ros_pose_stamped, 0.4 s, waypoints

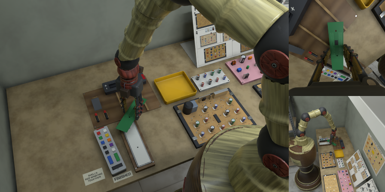R 445 -279 66, -6 10 -99, -97 22 8, 49. Base. Camera 290 287 957, 11 -59 -80, -98 -21 2
pose: {position: {x: 0.4451, y: -0.2789, z: 0.0659}, orientation: {x: -0.620, y: 0.782, z: 0.058, w: 0.009}}
gripper: {position: 0.0489}
base: {forward: 0.0000, left: 0.0000, turn_left: 0.000}

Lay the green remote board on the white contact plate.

pose: {position: {x: 0.4178, y: -0.2066, z: 0.0856}, orientation: {x: -0.800, y: 0.599, z: 0.023, w: 0.010}}
gripper: {position: 0.0451}
base: {forward: 0.0003, left: -0.0001, turn_left: 0.000}
